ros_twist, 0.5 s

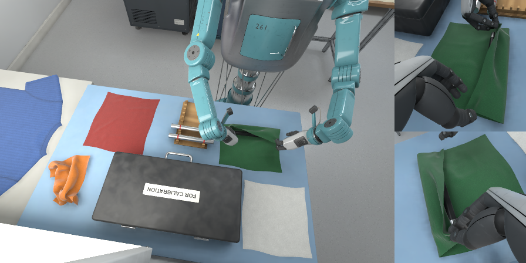R 461 -102 890, -75 2 -66, 48 71 -52, 0, tips 13 42 124, 22 48 125, 4 51 126. L 483 125 926, -55 -1 -84, -60 71 38, 32, tips 15 -23 125, 22 -71 126, 4 -70 125. Base. Camera 905 -213 1683, -46 -3 -89, -14 99 3

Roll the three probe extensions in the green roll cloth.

right_twist: {linear: {x: 0.000, y: 0.000, z: 0.000}, angular: {x: 0.00, y: 0.00, z: 0.00}}
right_gripper: {position: 0.000}
right_thumb: {thumb_x: 0.000, thumb_y: 0.000, thumb_z: 0.000}
right_index: {index_x: 0.000, index_y: 0.000, index_z: 0.000}
right_middle: {middle_x: 0.000, middle_y: 0.000, middle_z: 0.000}
left_twist: {linear: {x: -0.005, y: 0.004, z: 0.023}, angular: {x: -0.01, y: -0.27, z: 0.00}}
left_gripper: {position: 0.034}
left_thumb: {thumb_x: 0.000, thumb_y: 0.000, thumb_z: 0.000}
left_index: {index_x: 0.000, index_y: 0.000, index_z: 0.000}
left_middle: {middle_x: 0.000, middle_y: -0.002, middle_z: 0.000}
cmd_vel: {linear: {x: 0.000, y: 0.000}, angular: {z: 0.000}}
